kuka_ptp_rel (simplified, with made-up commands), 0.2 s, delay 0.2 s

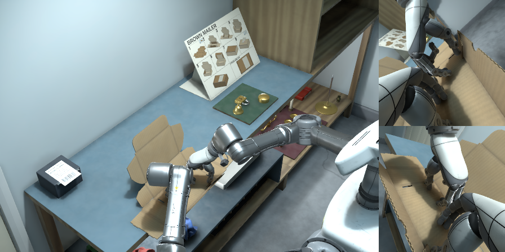R joints 58 38 -55 113 48 -80 47, 636 -48 31, -7 -5 -100, 86 50 -9, 41, tips 14 23 134, 26 80 135, 7 80 135, -11 43 71. L joints 52 32 -40 98 65 -72 -23, 691 48 20, 19 1 -98, -21 98 -3, 38, tips 14 -24 135, 26 -78 135, 7 -77 135, -11 -43 71. Torso joints 621. Base. Camera -103 887 1289, 49 -59 -64, -78 -63 -2

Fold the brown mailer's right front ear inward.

R: PTP_REL {A1 -1.23, A2 3.25, A3 3.23, A4 2.27, A5 -0.32, A6 -1.02, A7 3.56}
R: GRIP(51.1)
R: SET_thumb({thumb_x -0.1, thumb_y -2.2, thumb_z 0.1})
R: SET_index({index_x 0.0, index_y 1.5, index_z 0.0})
R: SET_middle({middle_x 0.0, middle_y 1.5, middle_z 0.0})
L: GRIP(46.1)
